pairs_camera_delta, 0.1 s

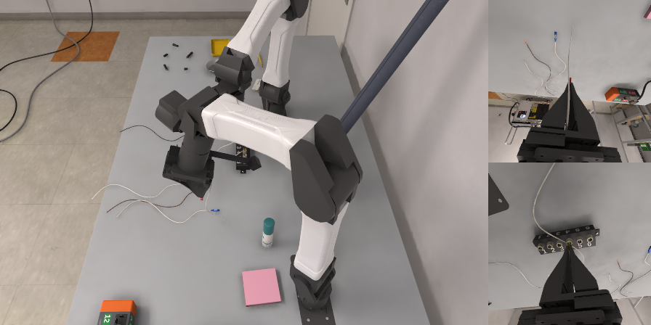R 2 -50 1027, -8 65 76, 2 76 -65, 2. L -96 70 821, -32 66 68, -1 72 -70, 2. Camera 796, 0 -65 -76

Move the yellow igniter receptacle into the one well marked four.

R: position x=+0 y=+1 z=+2 rotation rx=-0.1 ry=+0.0 rz=+0.2 grip=-2 | L: position x=+0 y=+0 z=+0 grip=-2
